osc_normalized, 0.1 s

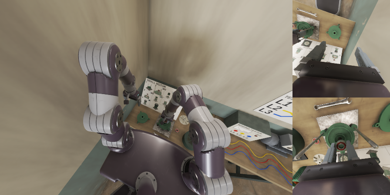R 369 -8 114, 0 0 -100, 9 100 0, 33. L 321 262 332, 0 0 -100, 0 100 0, 94. Base. Camera 9 29 942, 52 21 -83, 38 -92 0

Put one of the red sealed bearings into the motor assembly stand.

[0.001, -0.002, -0.015, 0.000, 0.000, 0.000, 0.53, 0.000, 0.000, 0.000, 0.000, 0.000, 0.000, -1.00, 0.000, 0.000, 0.000]
